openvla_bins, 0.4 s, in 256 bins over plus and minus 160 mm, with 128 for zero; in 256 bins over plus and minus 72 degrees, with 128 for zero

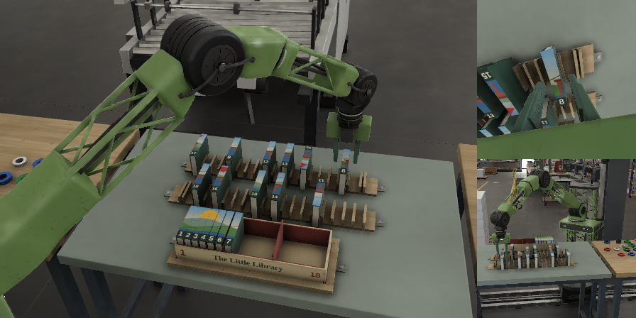R 298 3 1358, 6 79 61, 96 11 -24, 42. Base. Camera 933, -6 -79 -61

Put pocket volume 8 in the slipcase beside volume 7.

129 135 133 127 128 128 23 128 128 128
